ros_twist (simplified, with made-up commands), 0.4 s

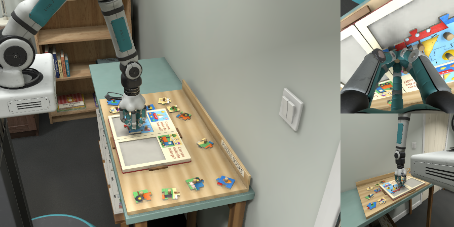R 440 54 64, 0 0 -100, 98 19 0, 7, tips 0 -10 147, 10 -3 147, 6 10 147, -7 10 146, -11 -3 147. Base. Camera 228 -1215 911, 24 82 -53, 96 -27 1

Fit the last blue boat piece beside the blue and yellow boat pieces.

twist: {linear: {x: -0.002, y: -0.001, z: -0.006}, angular: {x: 0.00, y: 0.00, z: 0.00}}
gripper: {position: 0.000}
thumb: {thumb_x: 0.000, thumb_y: 0.000, thumb_z: 0.000}
index: {index_x: 0.000, index_y: 0.000, index_z: 0.000}
middle: {middle_x: 0.000, middle_y: 0.000, middle_z: 0.000}
ring: {ring_x: 0.000, ring_y: 0.000, ring_z: 0.000}
little: {little_x: 0.000, little_y: 0.000, little_z: 0.000}
cmd_vel: {linear: {x: 0.000, y: 0.000}, angular: {z: 0.000}}
